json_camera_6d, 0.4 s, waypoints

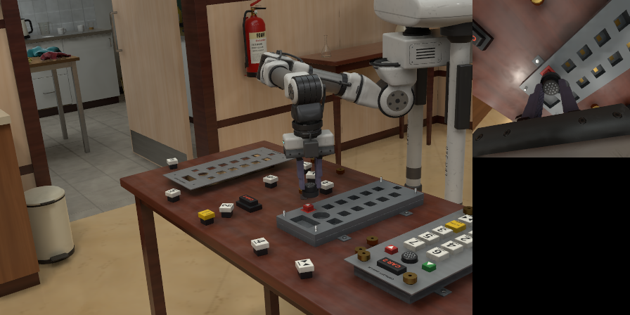R 174 60 1370, 8 95 31, 99 -10 3, 27. Base. Camera 585, -8 -95 -30
{"arm": {"position": [0.174, 0.060, 1.370], "rotation": [-0.062, -0.307, 0.950, 0.995, -0.097, 0.033], "gripper": 0.027}, "base": [0.000, 0.000, 0.000]}

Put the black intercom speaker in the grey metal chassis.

{"arm": {"position": [0.195, 0.097, 1.344], "rotation": [-0.056, -0.308, 0.950, 0.995, -0.096, 0.027], "gripper": 0.022}, "base": [0.000, 0.000, 0.000]}
